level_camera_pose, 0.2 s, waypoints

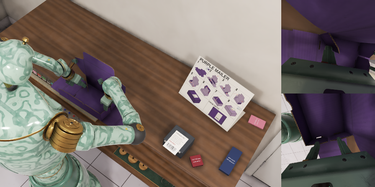R -138 1412 875, -12 99 11, 58 -2 81, 57. L -297 1451 1025, 48 87 8, 72 -35 -60, 0. Base. Camera 1493, 2 83 56, 100 -2 0
R465853469488599511558498581057 L426863506548587508572465440000 B500500500

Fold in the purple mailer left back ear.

R466855469488599510558499581059 L432863508543589515575474440000
